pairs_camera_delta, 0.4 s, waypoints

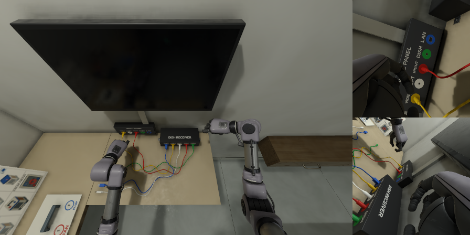R 188 85 688, -27 27 92, -95 -24 -21, 10, tips 16 29 108, 22 64 109, 5 43 74, -11 40 66, -27 38 60. L -335 182 718, -42 14 90, -47 81 -34, 10, tips 16 -29 108, 22 -64 110, 5 -44 74, -11 -40 66, -27 -38 59. Base. Head 0 55. Camera 809, 0 -57 -82

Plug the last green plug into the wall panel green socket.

R: position x=+0 y=+0 z=+0 grip=+1 thumb thumb_x=+0 thumb_y=+0 thumb_z=+0 index index_x=+0 index_y=+0 index_z=+0 middle middle_x=+0 middle_y=+0 middle_z=+0 ring ring_x=+0 ring_y=+0 ring_z=+0 little little_x=+0 little_y=+0 little_z=-1 | L: position x=-55 y=+61 z=-15 rotation rx=+0.5 ry=-17.7 rz=-18.4 grip=-1 thumb thumb_x=+0 thumb_y=+0 thumb_z=+0 index index_x=+0 index_y=+0 index_z=+0 middle middle_x=+0 middle_y=+0 middle_z=-1 ring ring_x=+0 ring_y=+0 ring_z=+0 little little_x=+0 little_y=+0 little_z=+0 | base forward=+0 left=+0 turn_left=+0.0
